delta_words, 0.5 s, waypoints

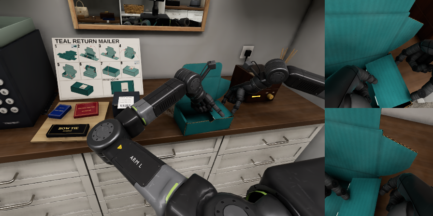R 315 406 605, -40 86 -31, -14 27 95, 50, tips 15 2 125, 15 92 125, 7 44 74, -10 40 66, -21 39 60. L 244 397 555, 75 62 -24, 9 -45 -89, 64, tips 15 7 124, 15 -101 125, 6 -43 74, -10 -40 66, -22 -39 60. Base. Camera 485, 3 58 82, 100 -6 0

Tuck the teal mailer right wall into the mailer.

R right 5 down 16 away 4 tipaway 15 ccw 10 tipright 2 close 1t499500500i500500500m500500500l500500500 L right 0 tipaway 0 open 1t500500500i500500500m500500500r499500500l500500500 B500500500
